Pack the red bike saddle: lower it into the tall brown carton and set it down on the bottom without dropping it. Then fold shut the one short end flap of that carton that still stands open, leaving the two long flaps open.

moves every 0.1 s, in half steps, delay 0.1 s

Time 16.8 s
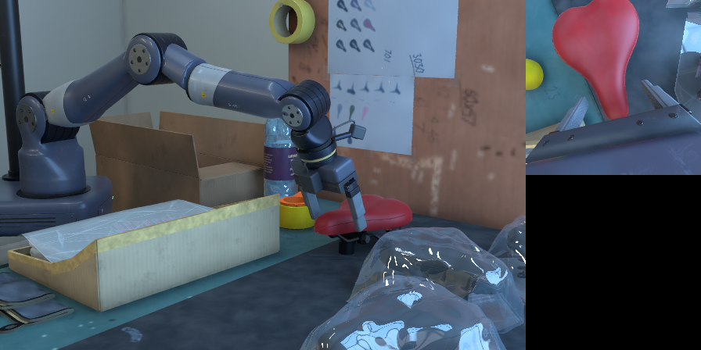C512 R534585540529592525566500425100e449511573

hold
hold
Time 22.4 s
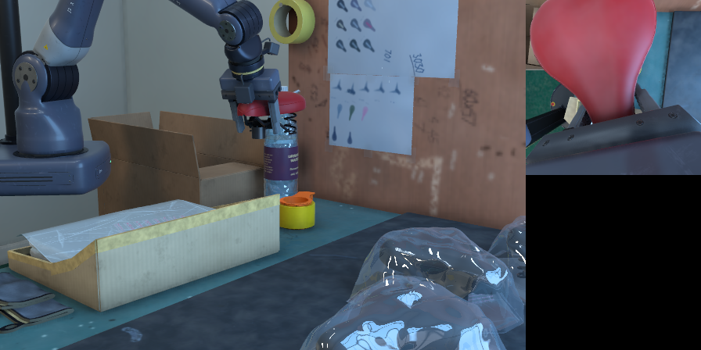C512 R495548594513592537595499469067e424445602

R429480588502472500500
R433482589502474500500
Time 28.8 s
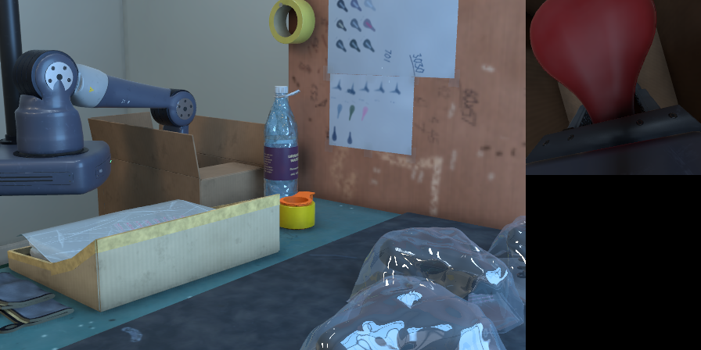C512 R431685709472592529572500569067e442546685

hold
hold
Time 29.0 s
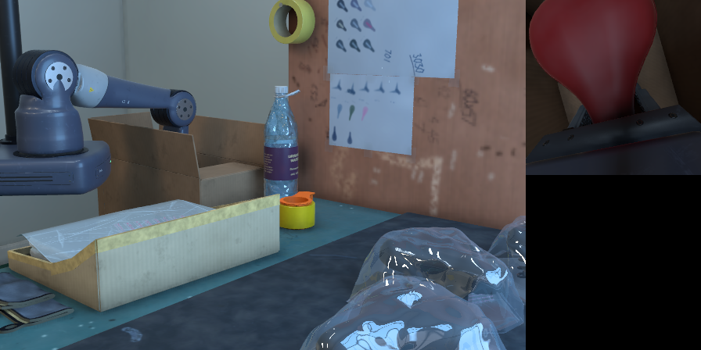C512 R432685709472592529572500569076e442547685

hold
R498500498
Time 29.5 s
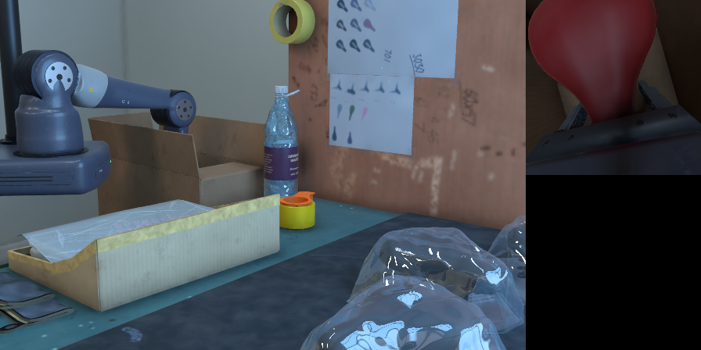C512 R431685709472592529572500569089e442546685

R504454493
R508432491
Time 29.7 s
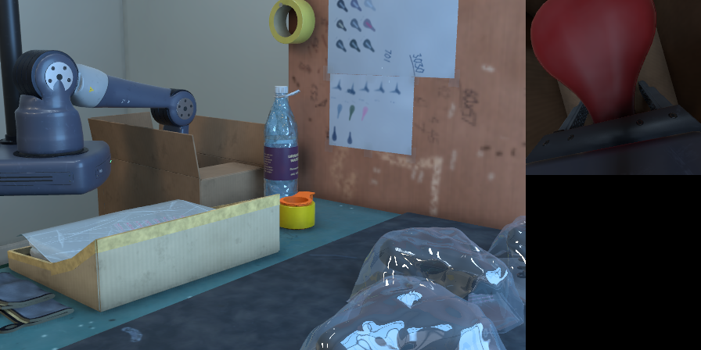C512 R432682708472592529572500569089e443542686

R508420491
R503408495
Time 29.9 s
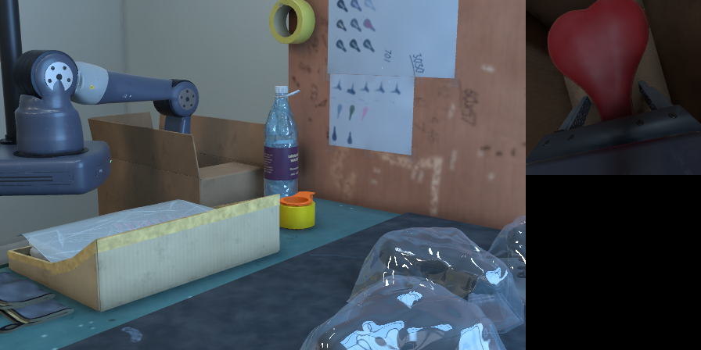C512 R433675707472592529572500569089e445533686

R498400498500498500460
R491398502500498500460
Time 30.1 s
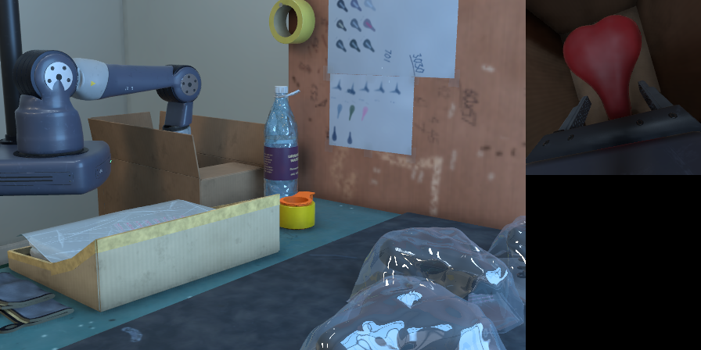C512 R433664707473592529572500569089e446522686

R486396509500500500460
R485394511500500500460
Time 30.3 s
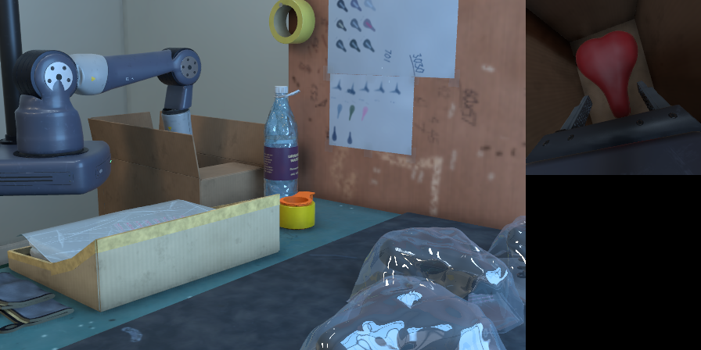C512 R432653708473592529572499570076e444511687

R485392511500500502460
R485396511500500502460
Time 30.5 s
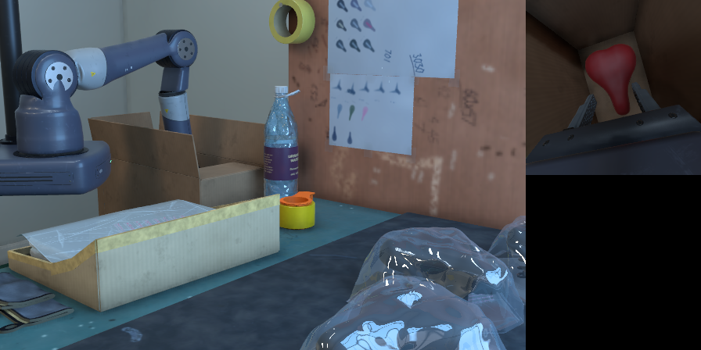C512 R431642709473592529572499569058e442500687

R483394513500500500460
R483394515500500500467
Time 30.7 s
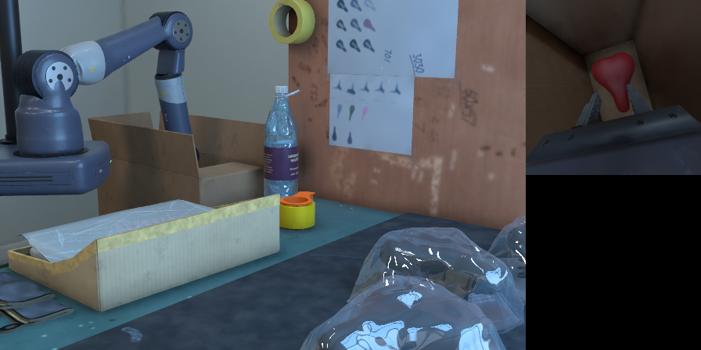C512 R430631711473592529572500569040e438489685

R482394517498500500500
R482398519498500498500
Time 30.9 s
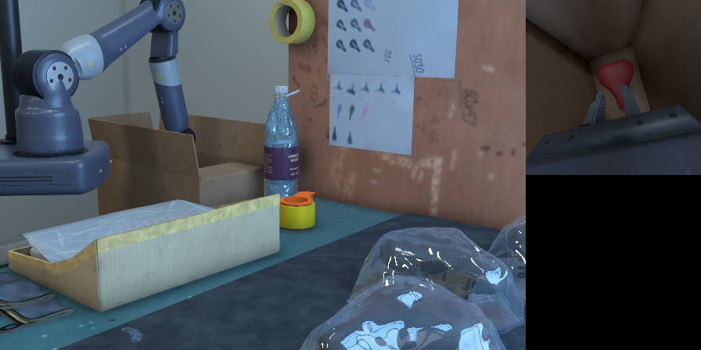C512 R428619713473592529572500569022e432478683

R482398519
R482398521498500498500
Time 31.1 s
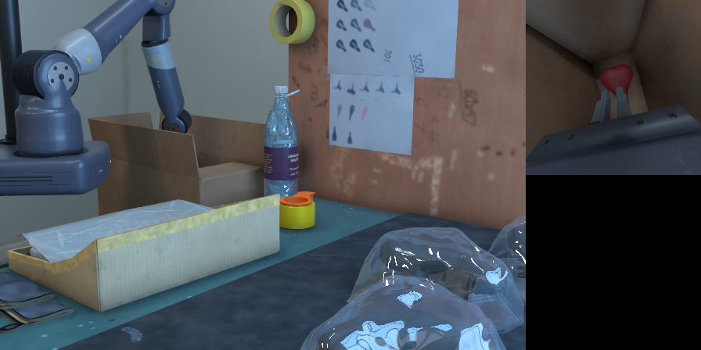C512 R426608715474592528572499569012e426468681

R481398523
R479398524498500498500
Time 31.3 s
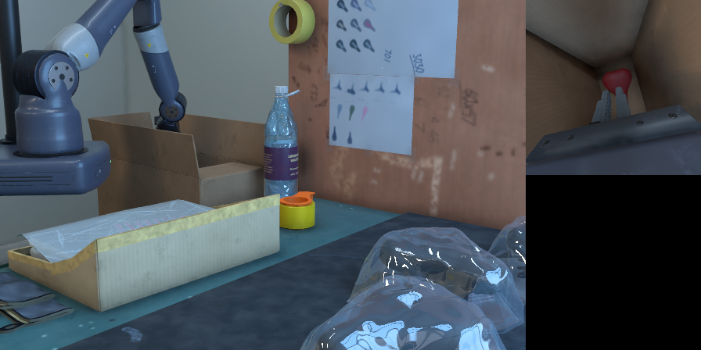C512 R424597717475593528572499569012e420460677

R479400524497500495500
R479400524497500495500
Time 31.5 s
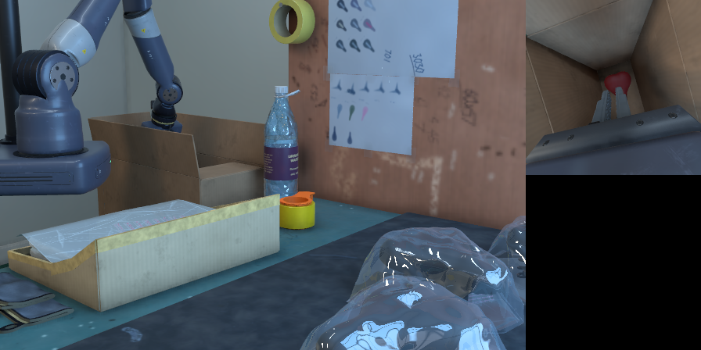C512 R422585720477593527572498569012e413452672

R481402525499500496500
R481408523499500496500
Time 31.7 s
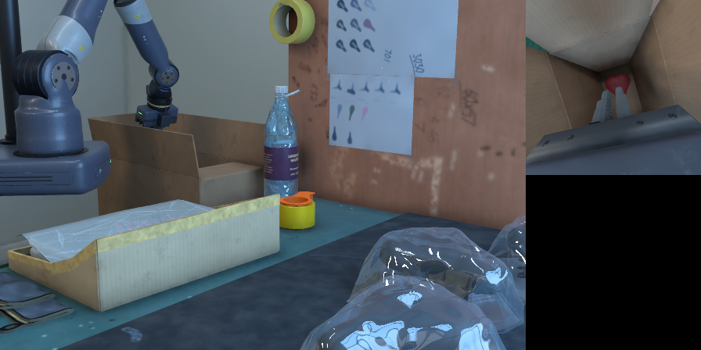C512 R420575723479594526572497569012e407446667

R484420519498500498500
R489442514498500498500
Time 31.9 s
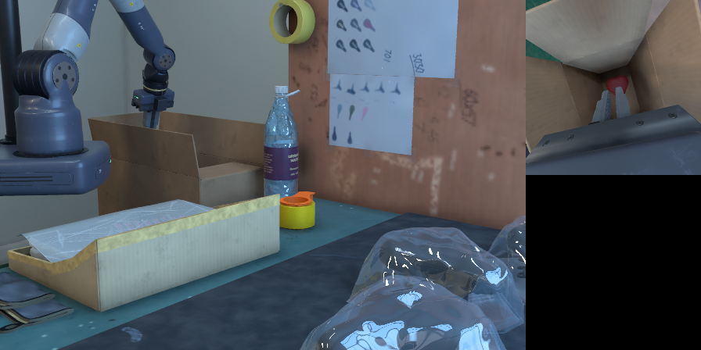C512 R418565725480595526572496569012e402442662

R492458511
R495478505
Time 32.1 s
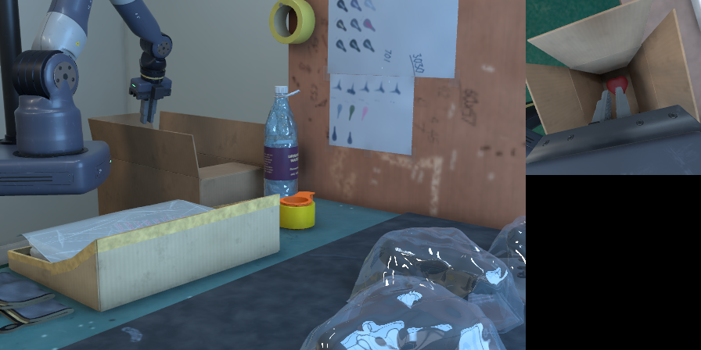C512 R417559727481595525572496569012e400441660

hold
hold
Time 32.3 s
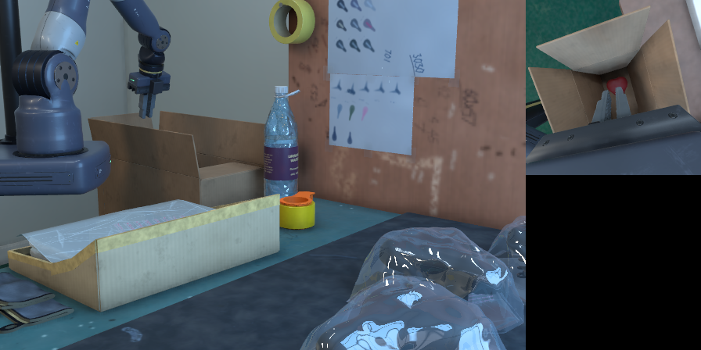C512 R416558728481595525572496569012e399441660

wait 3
R501500496
hold
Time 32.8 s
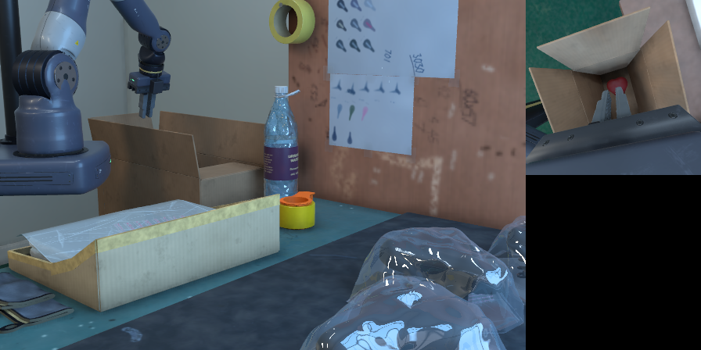C512 R416558728481595525572496569012e400441660

R501500496
hold
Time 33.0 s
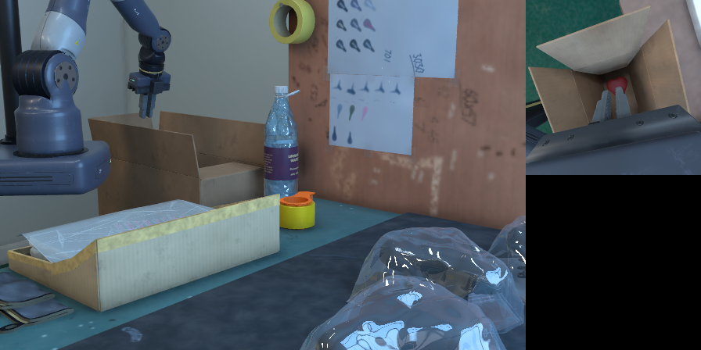C512 R417558727481595525572496569012e400441660

hold
R487492514499500496500
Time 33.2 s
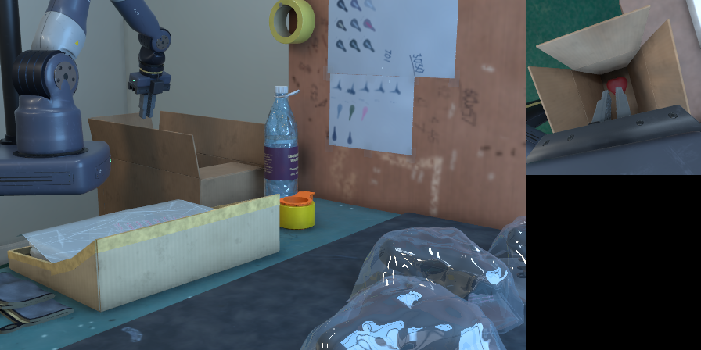C512 R417558727481595525572496569012e400441660

R471486531495500493500
R455480550494500491500
